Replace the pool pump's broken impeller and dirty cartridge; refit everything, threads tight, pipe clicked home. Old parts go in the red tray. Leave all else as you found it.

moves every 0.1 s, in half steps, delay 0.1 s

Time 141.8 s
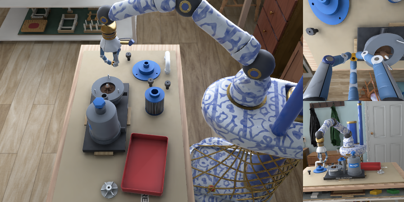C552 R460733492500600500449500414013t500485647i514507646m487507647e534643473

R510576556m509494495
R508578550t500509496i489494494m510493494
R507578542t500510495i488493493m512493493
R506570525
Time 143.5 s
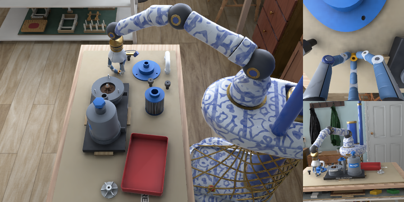C552 R463764508500600500449500414017t500484647i515508647m486508647e530664482

R500496500t500494500i505503500m494503500
R500480500500498500500t500491500i507504500m493503500
R501458497t500494500i504503500
R500440487
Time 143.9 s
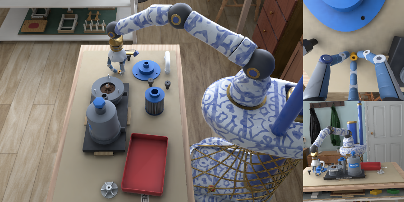C552 R462762508500600500449500414027t500478647i519510647m482511647e531662482

R497426478m499501500
R492416463
R493416452
R490414444
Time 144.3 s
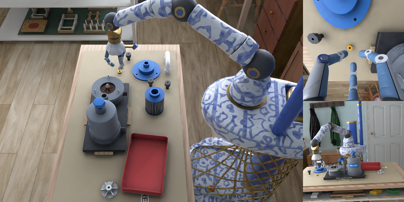C552 R462747503499600500449500414032t500475647i521512647m479512647e533652479

R488422439
R487446428
R484468419
R483486415
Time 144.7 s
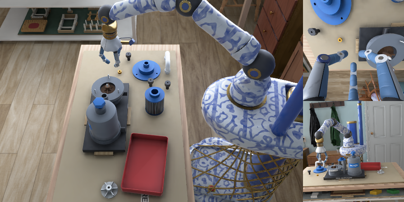C552 R459730487499600501449500414032t500475647i521512647m479512647e534640469

R485498415
R485504423
R487506433
R490510449
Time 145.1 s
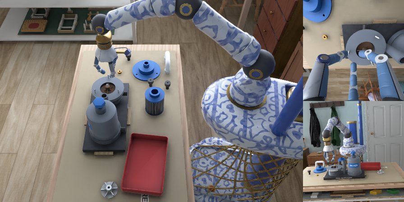C552 R456729471500600501449501414032t500475647i521512647m479512647e533639462

R492512463
R496506482
hold
R500500500
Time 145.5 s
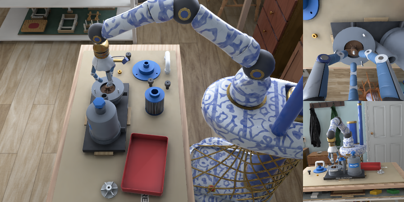C552 R454731463500600501449501414032t500475647i521512647m479512647e531640459

R500500500
hold
hold
hold
R499520498
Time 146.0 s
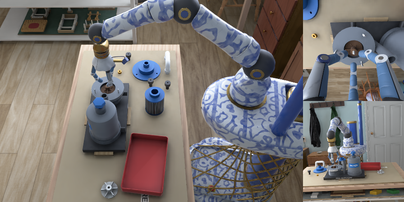C552 R454731463500600500449500414032t500475647i521512647m479512647e531640459

R499540496
R499544498
R500538500
R500520500
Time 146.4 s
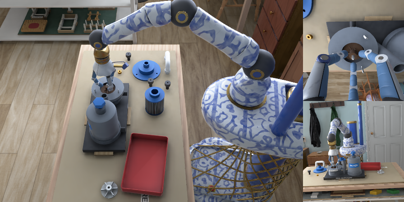C552 R454739462500600500449500414032t500475647i521512647m479512647e529643459

hold
R500500500
hold
Rt500504500i497499500m503498500
Rt500506500i495498500m505497500
Rt500506500
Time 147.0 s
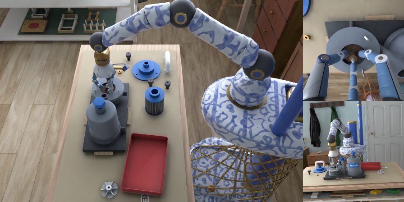C552 R454741462500600500449500414029t500477647i520511647m480511647e528644459

Rt500506500i495497500m505497500
Rt500506500i495497500m505497500
Rt500501500i495497500m505497500
Rt500500499i495497499m501499499
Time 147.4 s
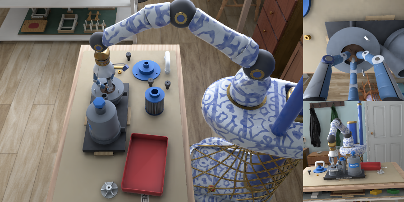C552 R454741462500600500449500414018t500483648i514509647m485509647e528644459

Rt500509496i491495495m510494495
Rt500523488i477487484m524486483
Rt500527485i472484478m530483478
Rm529483478
Ri473483479
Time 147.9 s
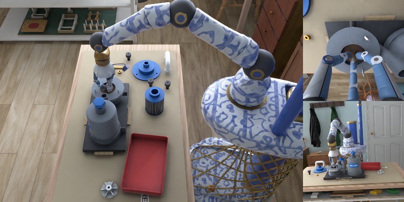C552 R454741462500600500449500414014t500485647i512508646m488508646e528644459

Rm527482479
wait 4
R499496498
hold
hold
R500490500t500529482i469480473m531479473
R502482499t500532478i466479468m534478468
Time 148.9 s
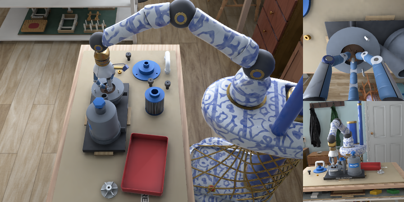C552 R454741462500600500449500414013t500484647i512508646m488508646e528644459

R502472499t500533477i465478466m536477466
R500464500i466477467
R500462500
R500460500
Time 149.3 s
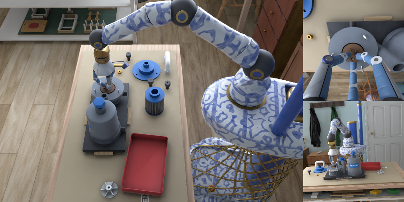C552 R454736462500600500449500414013t500484647i511508646m487507646e530641459

R500456500
R502462499
R501476497
R502502499
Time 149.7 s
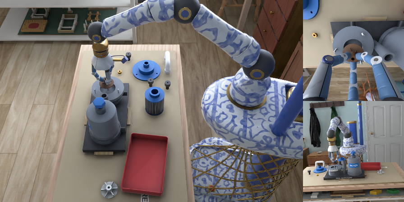C552 R454728462499600501449500414013t500485647i510508646m487507646e532638458

R500508500t500528483i473479475m531480474
Rt500524486i477481480m527483479
Rt500525485
hold
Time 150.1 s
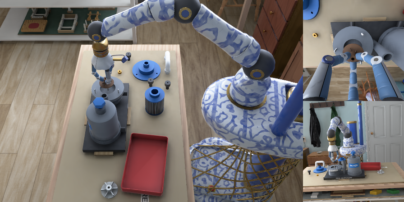C552 R454729462500600500449500414013t500484647i511508646m487507646e531639458

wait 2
R501500502
Ri477480480
R500500500
hold
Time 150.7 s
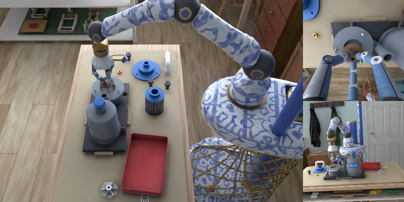C552 R454729462500600500449500414013t500484647i511508646m487507646e531639458

R503490497t500521489i482482485m522485484
R510472492t499518491i486484488m519487487
R522468482t499516493i489486491m516489490
R537480471t499515493i491488493m513490492
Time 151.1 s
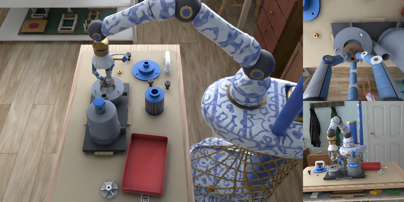C552 R455727461500600500449500414014t500484647i512507646m487507646e532637458

R553492455t499514494i492489494m511491493e538454494
R566498443t499513494i492490494m510492494e544448488
R573500434t499514493m511491493e544448475
R573498426t499515493i490490493
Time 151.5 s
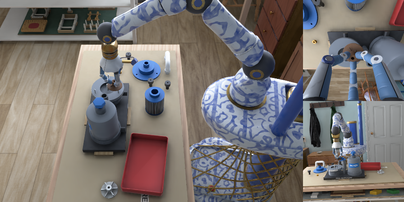C552 R466724452499600501449500414015t500483648i513506646m487507646e541627456

R567500421t500516492i488489492m512490492
R563502416i489490492
R557512416t500515493i489490493m511490493
R550524416
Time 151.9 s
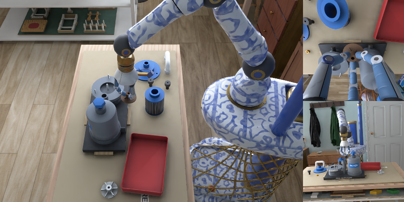C552 R481724435499600501449500414015t500483648i513506646m487507646e550617448

R544534414497500499500t500513494i492492495m509492495
R536542417t500514493i491491494m510491494
R530546417t500515493i490490493m511490493
R525544416
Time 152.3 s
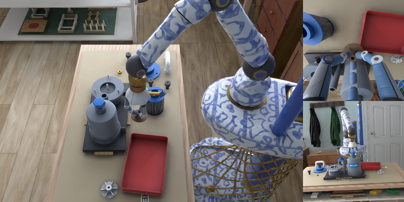C552 R492732417500600500449500414015t500483648i513506646m487507647e550616440

R521542417
R518538419
R514532428
R510524448
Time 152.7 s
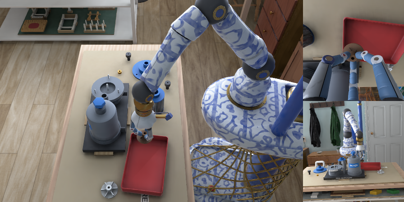C552 R497742396500600500449500414015t500483648i513506646m487507646e544622428

R507514470t500513494i493492495m508491495
R503504489t500511495i495494497m506493496
hold
hold
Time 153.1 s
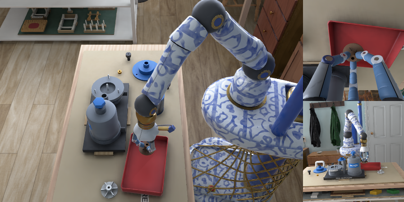C552 R499745390500600500449500414015t500483648i514506646m487507647e544623425

Rt500512494
hold
R500502500
R507520502
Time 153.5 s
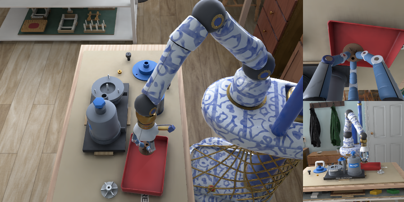C552 R499745390500600500449500414015t500483647i514507647m487507647e543623425

R511540503
R509552501
R504556501
R502544499i493493496m507492496
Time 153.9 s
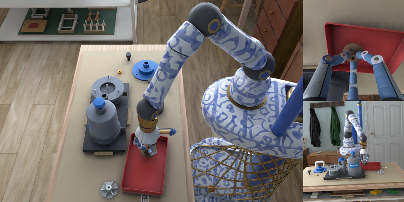C552 R500754391500600500449500414015t500483647i514507647m487507647e539628423

R500528500t500513494i492492494m508491494
R501512502i491491494m509490494
hold
Rt500514494m510490494
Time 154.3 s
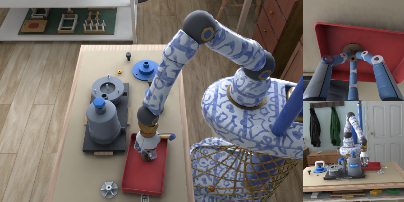C552 R500759391500600500449500414015t500483647i513507646m487507646e537630421

hold
Rt500510496i493493496m507492496
Rt500503499i498498499m503497499
Rt500499500i501500500m499500500
R500500500500502500500t500499500i501500500m499501500
Rt500498500i502501500m498501500
Rt500498499m498501499
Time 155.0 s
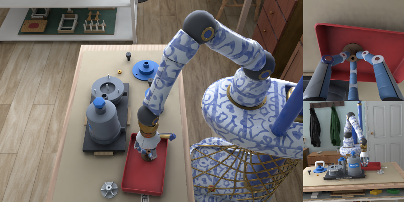C552 R501759391500600500449500414019t500481648i515508647m485508647e538630421

R500496500t500495499i505503499m495503499
R500480500500498500500t500495499i506503500m494503500
R499464498i505503500
R491454492
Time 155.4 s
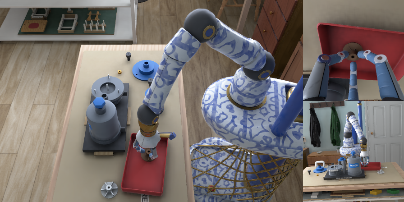C552 R500755391500600500449500414030t500476647i520511646m480511647e539628422

R482454483m499501500
R467470469
R454486456
R442496445
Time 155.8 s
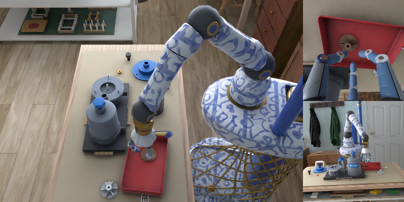C552 R495749386500600500450500414032t500476646i521512646m479512647e540627422

R435500437
R430500434
R430500434
R436500439
